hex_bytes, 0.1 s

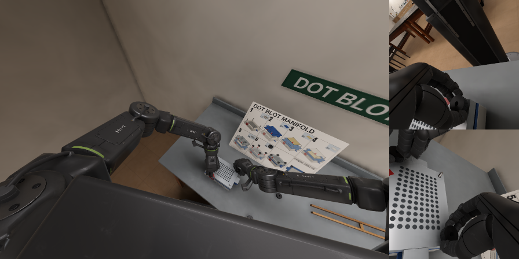R 220 672 195, 0 100 0, -33 0 94, 17, tips 12 23 105, 20 52 105, 6 54 105, -8 34 50, -18 34 45. L 69 671 198, 0 100 0, -9 0 100, 18, tips 12 -24 104, 20 -55 105, 5 -55 105, -8 -33 49, -18 -33 45. Base. Camera 749, 0 83 55, 100 0 0

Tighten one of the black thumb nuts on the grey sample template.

8057FB800805802941F798017DC8158008008007F780680C8008008008008008008077F87FE80780093AF607F381C80D7FB7F27FF800800800800800800800800800800800800
